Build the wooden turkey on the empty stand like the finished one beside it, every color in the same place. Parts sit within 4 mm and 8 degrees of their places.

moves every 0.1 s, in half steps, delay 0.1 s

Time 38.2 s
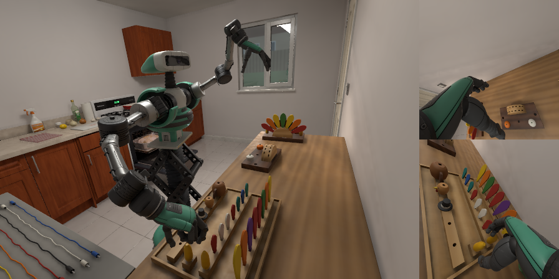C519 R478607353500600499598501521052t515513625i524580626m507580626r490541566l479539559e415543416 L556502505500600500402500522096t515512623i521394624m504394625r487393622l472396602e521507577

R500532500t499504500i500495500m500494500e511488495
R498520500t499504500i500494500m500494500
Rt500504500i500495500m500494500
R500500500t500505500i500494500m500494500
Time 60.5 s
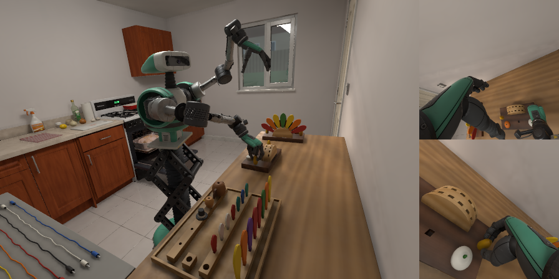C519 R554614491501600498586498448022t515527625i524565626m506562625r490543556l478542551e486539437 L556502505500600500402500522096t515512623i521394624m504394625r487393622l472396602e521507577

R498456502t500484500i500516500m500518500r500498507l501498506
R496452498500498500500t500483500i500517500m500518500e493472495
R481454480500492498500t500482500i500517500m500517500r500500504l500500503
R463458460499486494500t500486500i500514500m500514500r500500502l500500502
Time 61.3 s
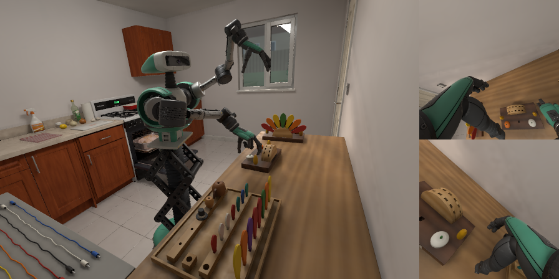C519 R541599477508600499593492464083t515497625i524596626m506595626r490541565l478539559e467533422 L556502505499600500402500522096t515512623i521394624m504394625r487393622l472396602e521507577

R424486421499468490500
R424486421499470490500
R426486420501470490500
R426486418501470490500e315538538
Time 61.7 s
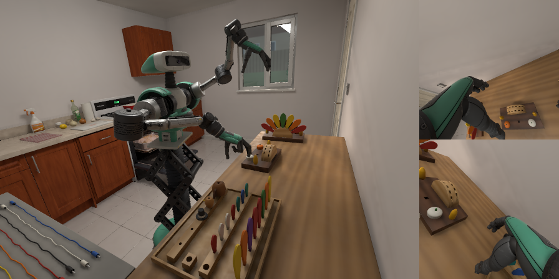C519 R526596461517599500598483487084t515497625i524596626m506596626r490540566l478539559e430538413 L556502505499600500402500522096t515512623i521394624m504394625r487393622l472396602e521507577

R425486416501470488500e334532558
R426486420501468488500e361508565
R430488422499470490500e395488561 Le500498500
R437486425497474490500e422492554 Le500498498
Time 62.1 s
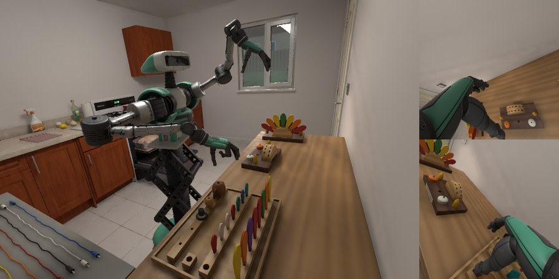C519 R510593444525597506596475508084t515497625i524596626m506596626r490540566l478539559e395543424 L556502505500600500402500522096t515512623i521394624m504394625r487393622l472396602e521507577

R437490425499472490500e438522552
R434488421499470488500e451536548
R450514440501472490500
R480552466501480494500
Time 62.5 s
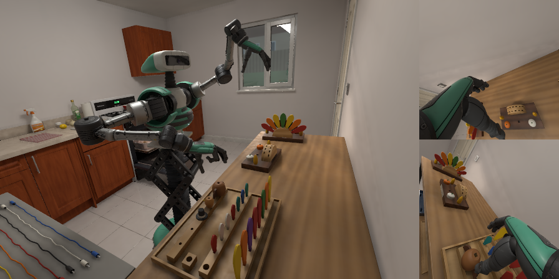C519 R497591428531595509591468526084t515497625i524596626m506596626r490540566l478539559e381546435 L556502505500600500402500522096t515512623i521394624m504394625r487393622l472396602e521506577

R507566489500488498500
R516558500
R512534503
R504512503
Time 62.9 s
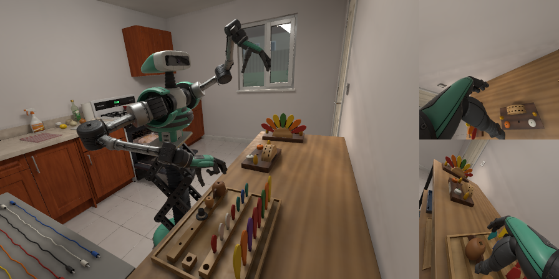C519 R498603425532594512588466533084t515497625i524596626m506596626r490540566l478539559e383551434 L557502505500600500402500522096t515512623i521394624m504394625r487393622l472396602e521506577

R498502502
hold
Rt500499500i500501500
R504510502t500503500i500497500m500495500
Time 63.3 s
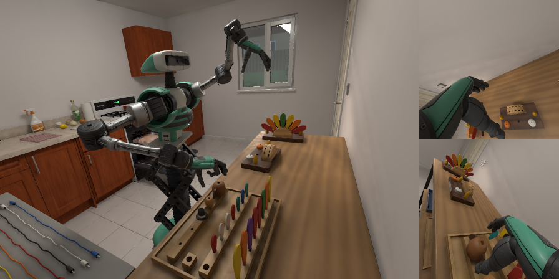C519 R498604426532594511588466533084t515497625i524596626m506596626r490540566l478539559e384551433 L556502505500600500402500522096t515512623i521394624m504394625r487393622l472396602e521506577

R511528505500502500500
R515542506
R515550506t500503500i500497500m500495500
R513542506i500497500m500495500
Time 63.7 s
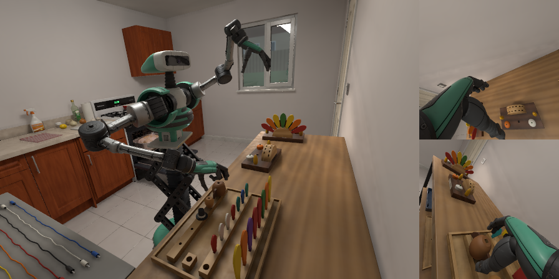C519 R500610426532594511589466532077t516500625i524593626m506591626r490540566l478539559e386551432 L556502505500600500402500522096t515512623i521394624m504394625r487393622l472396602e521506577

R511530505t499503500i500497500m500495500
R506516503i500497500m500495500
Rt500502500i500497500m500495500
R500500500t500502500i500497500m500495500
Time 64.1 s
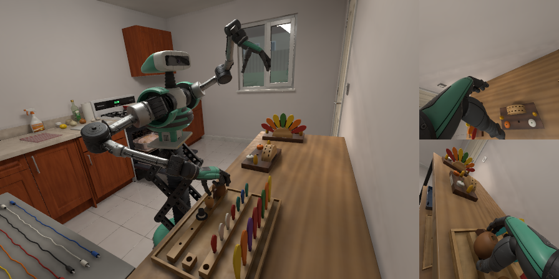C519 R502616427532594511589466532068t515503625i524589626m506584626r490540566l478539559e389552429 L556502505500600500402500522096t515512623i521394624m504394625r487393622l472396602e521506577

Ri500496500m500495500
Rt500502500m500495500
Rt500502500i500496500m500494500
Rt500502500i500496500m500499500
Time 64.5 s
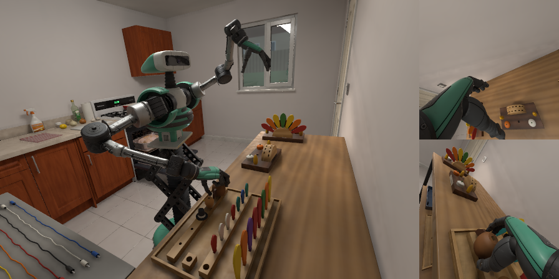C519 R502616427532594511589466532062t515505625i523585626m506579626r490540566l478539559e389552429 L556502505500600500402500522096t515512623i521394624m504394625r487393622l472396602e521506577

Rt500502500i500496500
Rt500503499i500496499
Ri500495499
Rt500504500i500495500
Rt500506500i500501500
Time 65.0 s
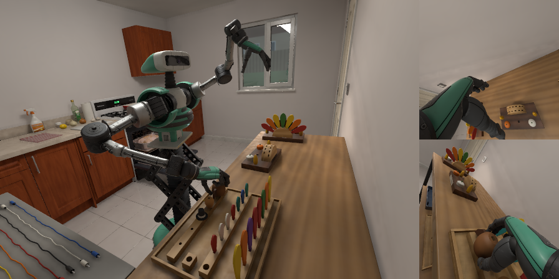C519 R502616427532594511589466532055t515509624i523579625m506579626r490540566l478539559e389552429 L556502505500600500402500522096t515512623i521394624m504394625r487393622l472396602e521506577

Rt500506500i500501500
Rt500503500i500498500m500497499
R500488500t500508499i500493499m500493498r500501498l501500499
R500472500t501515498i499489499m500490497r500500497l501500497
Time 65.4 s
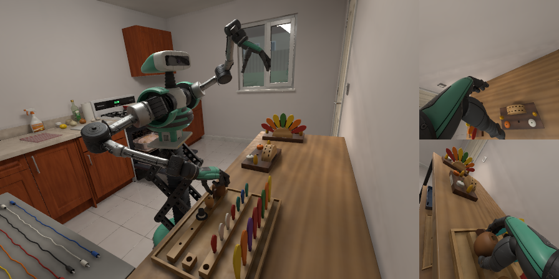C519 R502616427532594511589466532053t515512624i524580625m506579626r490540566l478539559e389552429 L556502505500600500402500522096t515512623i521394624m504394625r487393622l472396602e521506577

R503456506t501518498r500500497
R508444515t501519498i499491499m500491498r500500497l501500497
R518436530r500500497
R530432549r500500497l500500498e510472487
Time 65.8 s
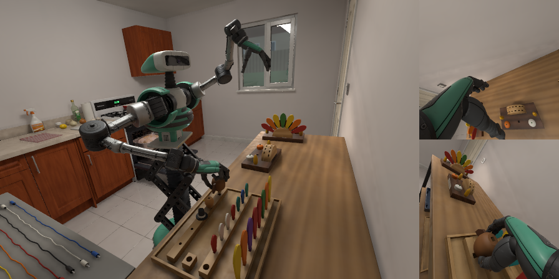C519 R503608428532594511589466532050t515512624i524576625m506577625r490540563l479539556e388550430 L556502505500600500402500522096t515512623i521394624m504394625r487393622l472396602e521506577

R542440565500502500500r500500497l500500498e525468477
R552456578e541470469
R557472586500502500500r500501497l500501498e558474461
R559482592500502500500e569478457
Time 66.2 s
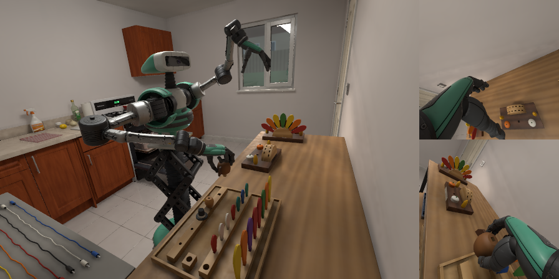C519 R511596441532594511589466531050t515512624i524576625m506577625r490540559l479540554e392543425 L556502505499600500402500522096t515512623i521394624m504394625r487393622l472396602e521507577

R558492594500502500500e582492460 Le500500502
R559496592500504500500r500501499l500501499
R561496589500504498500
R559498592
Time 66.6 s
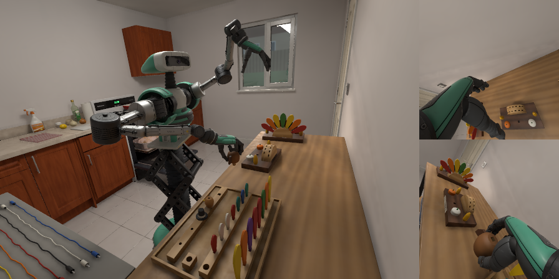C519 R523594461532594510589467531050t515512624i524576625m506577625r490541557l478541552e410541417 L556502505500600500402500522096t515512623i521394624m504394625r487393622l472396602e521506577

R559498590r499501499l500501499
R561498589502504498500
R559498590
R559498592500504500500e631492520
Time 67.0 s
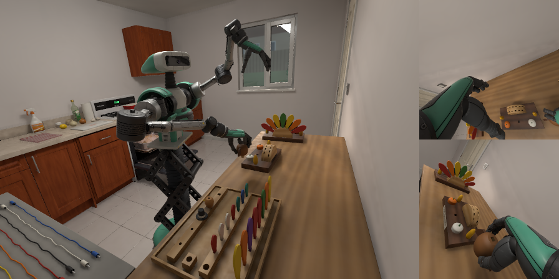C519 R536594480532594510589466530050t515512624i524576625m506577625r490542556l478542551e435538413 L556502505500600500402500522096t515512623i521394624m504394625r487393622l472396602e521506577

R559502590e629494533
R561504589e622498544
R559514590500502498500e613510553
R559520588e602518558
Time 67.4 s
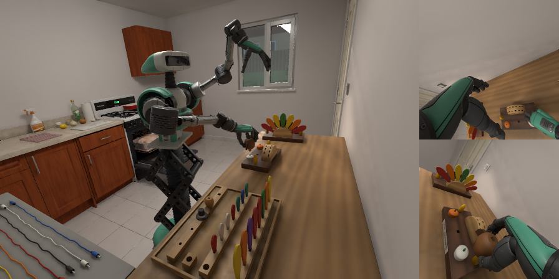C519 R549594500532594510590466529050t515512624i524576625m506577625r490542556l478542551e462537419 L556502505500600500402500522096t515512623i521394624m504394625r487393622l472396602e521507577

R552536578e588530564
R544554565500502500500e569538558
R532556547e548538547
R519550526e526532529
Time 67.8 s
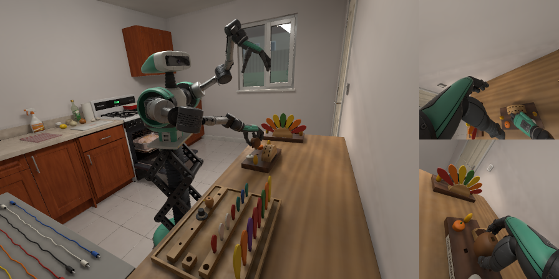C519 R559602517533594510590466528050t515512624i524576625m506577625r490542556l478542551e481543432 L556502505500600500402500522096t515512623i521394624m504394625r487393622l472396602e521506577

R509532509
R502514500
hold
hold
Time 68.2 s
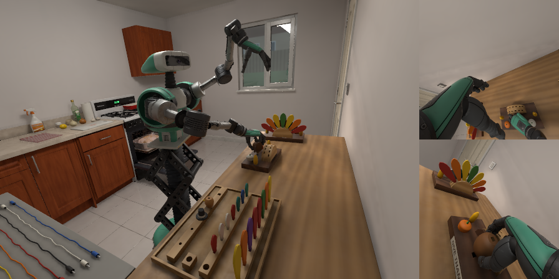C519 R562609521533594510590466528050t515512624i524576625m506577625r490542556l478542551e485547436 L556502505500600500402500522096t515512623i521394624m504394625r487393622l472396602e521506577

hold
R500500500500500502500
R502502502502500504500
R502502502503500506500
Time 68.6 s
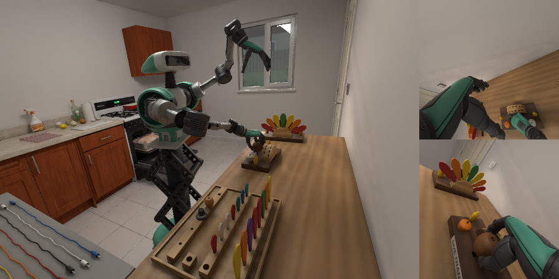C519 R562609521532594510590467527050t515512624i524576625m506577625r490542556l478542551e485547436 L556502505500600500402500522096t515512623i521394624m504394625r487393622l472396602e521506577

R502502502503498508500
R502504500
R500508500
R498510500
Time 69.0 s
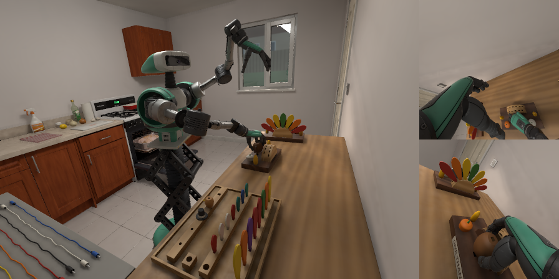C519 R563610521528595512591470528050t515512624i524576625m506577625r490542556l478542551e486547437 L556502505500600500402500522096t515512623i521394624m504394625r487393622l472396602e521506577

R500510500
R500510500
R498512500m500492499r500501500
R500514500
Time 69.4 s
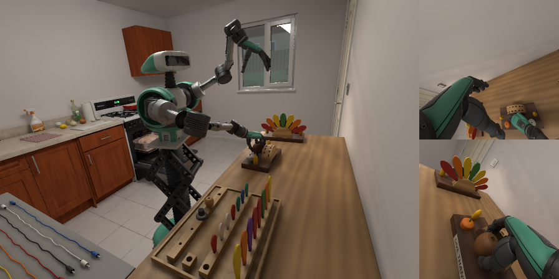C519 R562612521528595512591469528050t515512624i524576625m506577625r490542556l478542551e486548437 L556502505500600500402500522096t515512623i521394624m504394625r487393622l472396602e521506577

R502512500
R500510500
R500510500
R500506500
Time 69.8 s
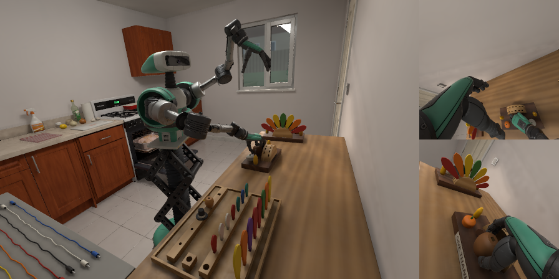C519 R562615521528595512591470528050t515512624i524576625m507577626r490543556l478542551e485550437 L556502505500600500402500522096t515512623i521394624m504394625r487393622l472396602e521506577

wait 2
Rt501518498
Rt500509499i499496499m500496499
Rt500499500i500501500m500500501
Rm500501500
R500500500t500498500i500501500m500502500
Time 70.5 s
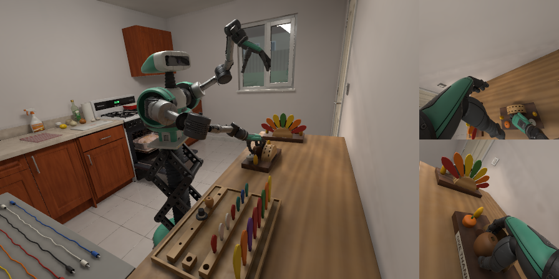C519 R562615521528595512591469528052t515511624i524578625m507578626r490543556l478542551e485550437 L556502505500600500402500522096t515512623i521394624m504394625r487393622l472396602e521506577

Rt500498500i500502500m500502499
R498496498t500497500i500503500m500503500
R494482497t500493500i500510500m500510500r500499504l500500502
R490466497t500493500i500511500m500511500l501498505e497474490
R487456495t500496500i500508500r500497504l501497506
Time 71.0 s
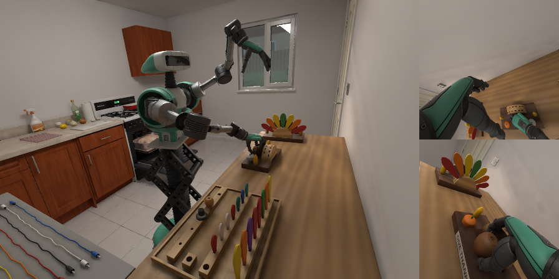C519 R562614521528595512591470528061t515507624i524583625m507583626r490542557l478542551e485550437 L557502505499600500402500522096t515512623i521394624m504394625r487393622l472396602e521506577

R485454494m500503500r500499505l500499503
R480456486498500502500r500499505l500500502
R475460477r500500504l500500502
R466472454498500504500
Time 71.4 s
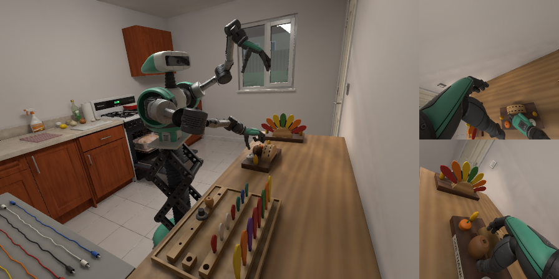C519 R559605519528595511591470528073t515503624i524590625m507591626r490540563l478540556e483544433 L556502505499600500402500522096t515512623i521394624m504394625r487393622l472396602e521506577

R455484431499500506500r500500501e437472449
R447494414499500506500r500500501l501500501
R445500408497500506500
R443504408497500508500
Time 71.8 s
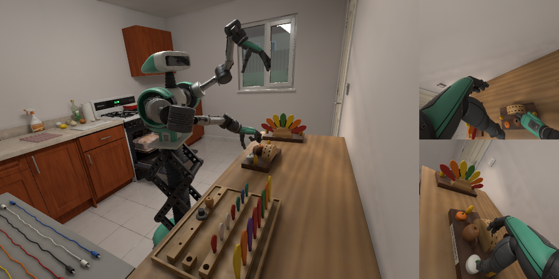C519 R550601506525596510592473528073t515503624i524590625m507591626r490540566l478540558e470539424 L557502505499600500402500522096t515512623i521394624m504394625r487393622l472396602e521506577

R445502410497500508500l500499501
R445500408497500508500
R445500408497500508500
R445502408497500508500
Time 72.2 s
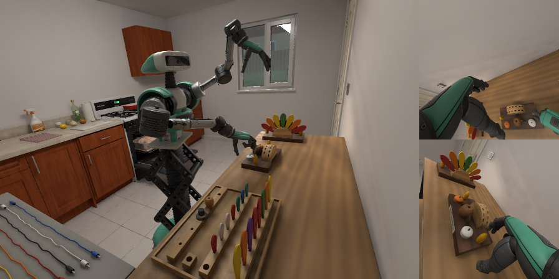C519 R538601486520598508593478528073t515503624i524590625m507591626r490540566l479539560e449538415 L556502505499600500402500522096t515512623i521394624m504394625r487393622l472396602e521506577

R447500408497498508500
R445500410497498508500
R445500410497500508500
R445502408497500508500e404520522
